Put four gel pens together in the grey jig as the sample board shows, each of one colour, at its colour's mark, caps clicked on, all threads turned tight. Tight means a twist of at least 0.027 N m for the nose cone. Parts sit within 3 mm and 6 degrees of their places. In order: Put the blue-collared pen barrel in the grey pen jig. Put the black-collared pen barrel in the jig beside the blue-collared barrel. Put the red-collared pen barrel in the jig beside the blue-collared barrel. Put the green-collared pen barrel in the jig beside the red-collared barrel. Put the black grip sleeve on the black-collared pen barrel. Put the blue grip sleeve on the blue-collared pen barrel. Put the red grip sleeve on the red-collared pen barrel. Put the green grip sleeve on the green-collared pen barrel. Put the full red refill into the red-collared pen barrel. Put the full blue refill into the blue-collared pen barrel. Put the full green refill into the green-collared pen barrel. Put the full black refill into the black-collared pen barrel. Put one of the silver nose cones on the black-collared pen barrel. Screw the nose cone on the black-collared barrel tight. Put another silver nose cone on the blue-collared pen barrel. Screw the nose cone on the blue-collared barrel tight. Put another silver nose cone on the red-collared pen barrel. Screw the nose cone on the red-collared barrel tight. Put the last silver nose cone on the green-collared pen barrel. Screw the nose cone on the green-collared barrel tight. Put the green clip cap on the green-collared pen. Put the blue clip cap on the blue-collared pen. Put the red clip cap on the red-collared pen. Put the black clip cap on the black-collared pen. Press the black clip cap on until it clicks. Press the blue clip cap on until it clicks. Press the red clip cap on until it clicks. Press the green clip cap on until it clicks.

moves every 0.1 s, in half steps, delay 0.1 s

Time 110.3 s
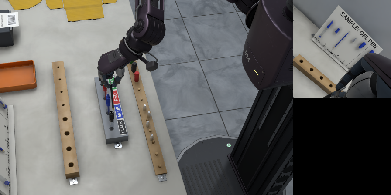C553 R487725426500600500402500480000t513532604i513547605m506537559r492534553l482534547e518662496

R508504497498500508500
hold
R502500499
hold
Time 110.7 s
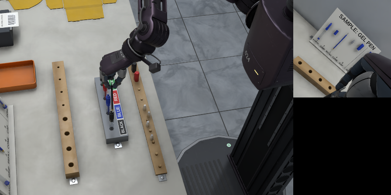C553 R487726426495600499402495480000t513532604i513547605m506537559r492534553l482534547e518662496

hold
hold
R502500499
R500504500
R498508501
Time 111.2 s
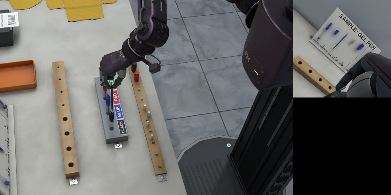C553 R487726426496600499402495480000t513532604i513547605m506537559r492534553l482534547e518662496

R498508501
hold
hold
hold
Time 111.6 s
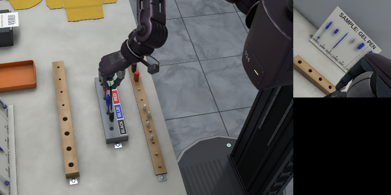C553 R487728427496600499402495480000t513532604i513547605m506537559r492534553l482534547e517663496

R503506498
R503514498
R503530498
R503544498e490518490
R503560498
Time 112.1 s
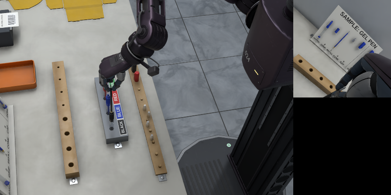C553 R487730427496600499402495480000t513532604i513547605m506537559r492534553l482534547e517665496

R503570498501500502500
R503574498
R503572498
R504564499
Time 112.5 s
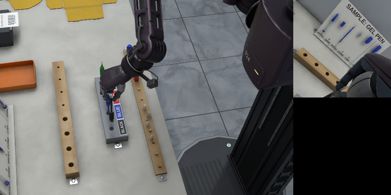C553 R487743426495600500402495480000t513532604i513547605m506537559r492534553l482534547e514671493

R503550498e492530488
R503534498
R503520498
R503510498
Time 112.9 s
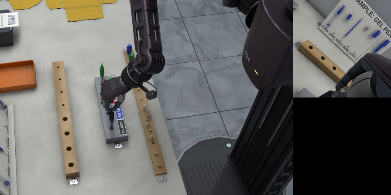C553 R487754426495600500402495480000t513532604i513547605m506537559r492534553l482534547e512678491

hold
hold
hold
Rt500501500i500499500
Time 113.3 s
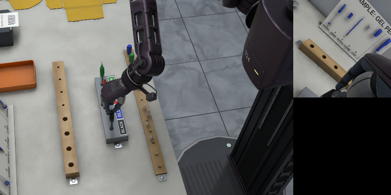C553 R487755426495600500402495480000t513531605i513548606m506537559r492534553l482534547e512679491

R502498499t500500501i500499500
Rt500498500i500502500
Rt500496500i499504500
Rt500489499i499511499m500500501r500500501l500500501
Rt500481500i499519500m500500502
Rr500500502l500500501
Rl500500501
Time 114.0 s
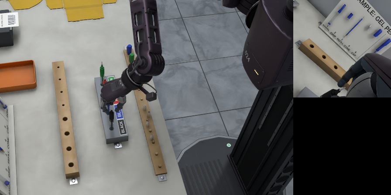C553 R487755426495600500402495480014t513521605i512558605m506537560r492534554l482534548e512679491

Rm500500501
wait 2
Rl500499501
R503498498
hold
R503492498
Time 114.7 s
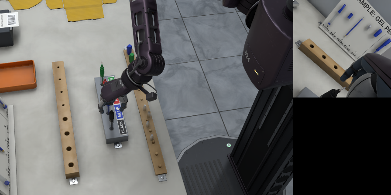C553 R487755426495600500402495480029t513511605i512568606m506537562r492534555l482533550e512679491

R502482499501500497500
R502468499
R502454499501500494500l501500500
R502452499501500494500
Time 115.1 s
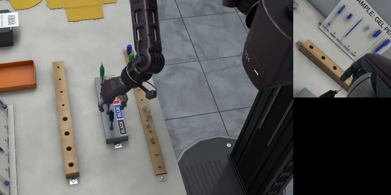C553 R487752426496600500402496480029t513511605i512568606m506537562r492534555l482533550e512677492

R502462499501500494500
R501476497499500496500e506480501
hold
hold
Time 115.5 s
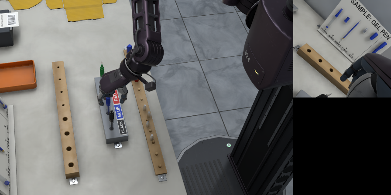C553 R487745426500600500402500480029t513511605i512568606m506537562r492534555l482533550e514672493

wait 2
Ri501501500m500500501
R503498498t500495501i502506501m499500510
Rt500487501i504513501m498511529
Rt500482499i505515499m499537539
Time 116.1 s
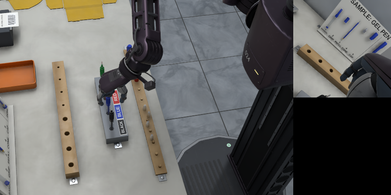C553 R487744426500600500402500480031t513510605i513570606m505536565r492534555l482533550e514672493

Rt500485497i506514497m500549530
Rt500491498i504509498m501534513
Rm501521502
hold
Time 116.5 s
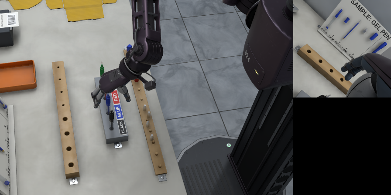C553 R487744426500600500402500480080t513491604i520588604m504580606r492534555l482533550e514672493

Rm501506499
R509498499t500511501i500488501m501490499
R519498496t500516501
R537496494t500514501i500488500m500488500
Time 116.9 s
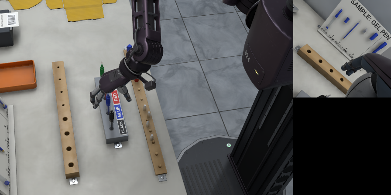C553 R487744426500600500402500480081t513492604i520586605m505586605r492534555l482533550e514672493

R555494489t500511500i500489500m500488500
R573506486t500513500i500488500m500488500
R585528483t500512500i500488500m500488500e498496455
R582556485t500501500i500498500m500497500e497506439
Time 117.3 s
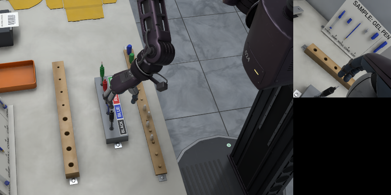C553 R497744425500600500402500480047t512510605i520569605m506570605r492534555l482533550e514671491

R570578486t500503500i500498500m500498500r500500499l500500499e492530435
R560592488t500503500i500495500m500495500r500500501l500500501e490552436
R552594491i500495500m500495500r500500501e491562441
R543588492t500501500i500499500m500499500l500500501
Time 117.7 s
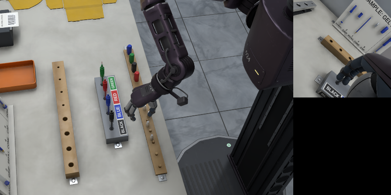C553 R510757422500600500402500480034t512516605i520563605m506563605r492534555l482533550e512676479

R537576494t500506499i500498500m500498500r500500499l500500499
R525558495t500501500i500499500m499500500r500500499l500500499
R518542498t500504499i500497499m500497499r500500499
R511524498t500499500i500499500m500499500r500500501
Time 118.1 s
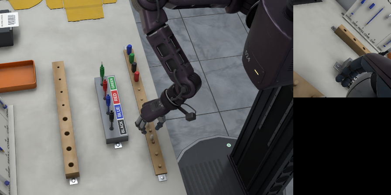C553 R517773421500600500402500480027t513520604i520560605m505560605r492534555l482533550e511688472

R506510498
Ri500501500
hold
hold
R502516499t500505500i500496500m500495500e502508492
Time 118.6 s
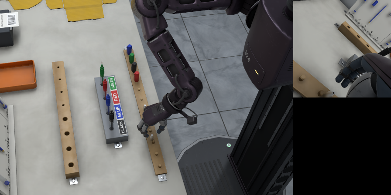C553 R518776421500600500402500480027t512520604i520559605m505559605r492534556l482533550e511691471

R502530499
R502536499t500505500i500496500m500495500
R502528499t500504500i500496500m500495500
R502516499t500504500i500496500m500495500
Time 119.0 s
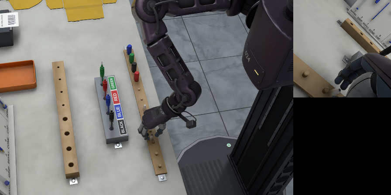C553 R518781421500600500402500480017t513525604i520555605m505554605r492534556l482533550e512694470

Rt500504500i500496500m500495500
R502500499t500504500i500496500m500495500
Rt500504500i500496500m500495500
Rt500501500i500495500m500499500
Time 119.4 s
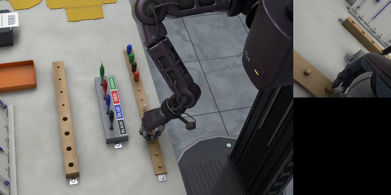C553 R518782421500600500402500480007t513529605i520550605m505548606r492534556l482533550e512696469

Rt500499500i500495500
Rt500504499i499499500m500497499r500500499
Rt501508498i499500499r500500498l500500499
Rm500496499r500500497l500500498
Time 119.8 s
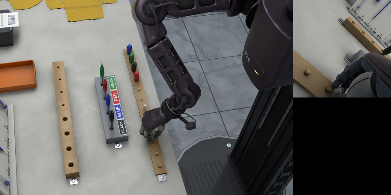C553 R518782421500600500402500480006t513529605i520547606m505547606r492534556l482533550e512696469

R502494499t500506498i500498499
R502482499r500500498l501501498
R499466498r500501498
R496448501e500454507
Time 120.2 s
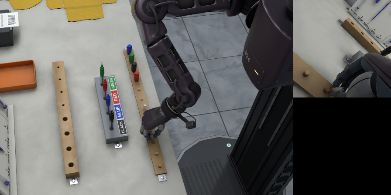C553 R518780421500600500402500480005t513530604i520548605m506546606r492534553l482533547e512695470

R487430502
R473416504
R463408506e505418540
R457406508
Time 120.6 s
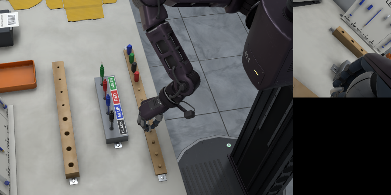C553 R515767422500600500402500480005t513530604i520548605m506546606r492534552l483534547e512685473

R454408507
R451410507
R438420508
R426440512e515458543
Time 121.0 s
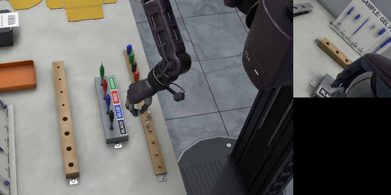C553 R505749423500600500402500480005t513530604i520548605m506546606r492534552l483534547e514670483

R421466513
R427490511
R445506508501500502500
R465514505
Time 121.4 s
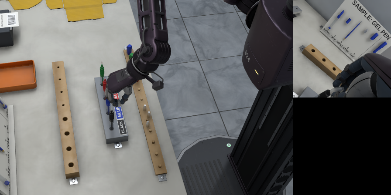C553 R491744426500600500402500480005t513530604i520548605m506546606r492534552l483534547e516665490

R482512502
hold
Rt498505499m499496498r500500499
hold
